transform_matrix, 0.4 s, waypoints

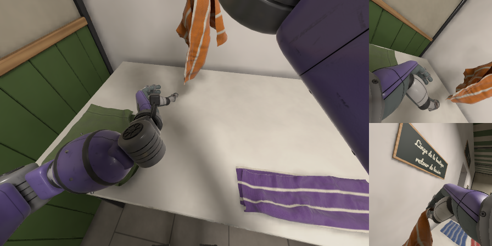R 699 -54 1306, 58 -36 -73, 23 -79 57, 0, tips 15 45 122, 21 56 125, 4 55 124, -13 52 122. L 521 59 986, 79 -54 -31, -54 -84 8, 53, tips 15 -13 124, 21 -81 126, 4 -81 126, -12 -81 122. Base. Head 0 52. Camera 170 0 1279, 62 0 -79, 0 -100 0
right matrix: 0.780 0.229 0.583 0.699 0.499 -0.789 -0.358 -0.054 0.378 0.570 -0.730 1.306; gripper: 0.000; thumb: 0.015 0.045 0.122; index: 0.021 0.056 0.125; middle: 0.004 0.055 0.124; ring: -0.013 0.052 0.122
left matrix: 0.299 -0.542 0.785 0.521 -0.103 -0.836 -0.538 0.059 0.949 0.081 -0.306 0.986; gripper: 0.053; thumb: 0.015 -0.013 0.124; index: 0.021 -0.081 0.126; middle: 0.004 -0.081 0.126; ring: -0.012 -0.081 0.122
base: 0.000 0.000 0.000
head: 0.000 0.907

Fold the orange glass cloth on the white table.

right matrix: 0.780 0.229 0.583 0.699 0.499 -0.789 -0.358 -0.054 0.378 0.570 -0.729 1.306; thumb: 0.017 0.054 0.118; index: 0.020 0.047 0.122; middle: 0.004 0.052 0.123
left middle: 0.004 -0.082 0.126; ring: -0.013 -0.082 0.122
head: 0.000 0.909
